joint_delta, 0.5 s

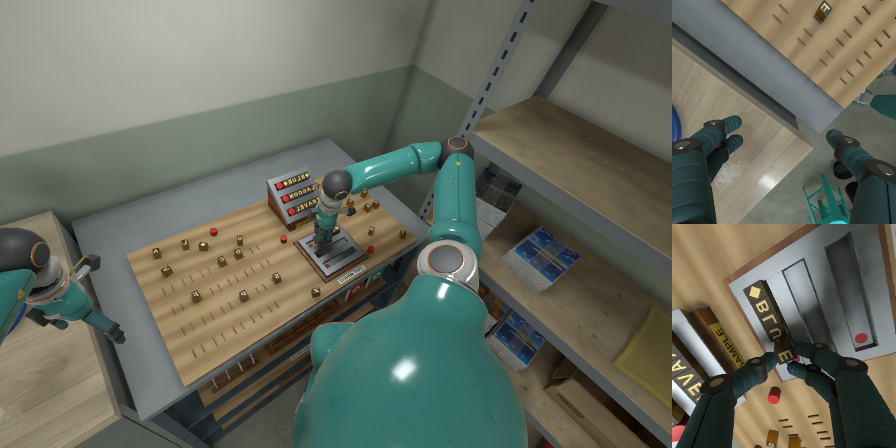R joints 80 92 -75 128 -98 72 96, 400 -324 915, 16 -5 -99, -77 62 -16, 12, tips 0 -15 145, 12 17 147, -12 11 144. L joints 106 64 -79 88 -77 91 -113, 525 220 1033, 0 0 -100, -94 -33 0, 93, tips 0 56 145, 12 -54 147, -12 -54 147. Torso joints 464. Base. Camera 82 196 1657, 30 -59 -75, -80 -58 14

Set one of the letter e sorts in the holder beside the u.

R491500496501488491497488t500507498i500491497m500500500 L500500500500500500500501t500500500i500499500m500499500 B500500500
